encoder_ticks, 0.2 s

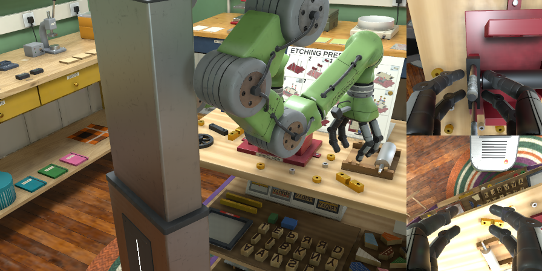R joints -4 -53 84 84 114 154 27, 346 -188 184, 0 0 -100, -3 100 0, 48, tips 18 -32 146, 18 32 147, -18 32 146, -18 -32 147. L joints -6 -29 57 75 133 130 -21, 401 156 70, -1 0 -100, 94 34 -1, 29, tips 19 22 146, 18 -23 147, -18 -22 146, -18 20 145. Torso joints 816. Base. Camera -522 -784 715, 51 74 -43, 81 -59 -4
2004,1442,3002,3009,3345,3804,2350,48,18,-32,146,18,32,147,-18,32,146,-18,-32,147,1982,1713,2696,2901,3565,3529,1808,29,19,22,146,18,-23,147,-18,-22,146,-18,20,145,816,0,0,2048

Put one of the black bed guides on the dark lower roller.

2004,1444,3002,3006,3345,3804,2350,48,18,-32,146,18,32,147,-18,32,146,-18,-32,147,1983,1715,2694,2899,3566,3527,1808,36,18,29,147,18,-24,147,-18,-24,146,-18,31,147,816,0,0,2048
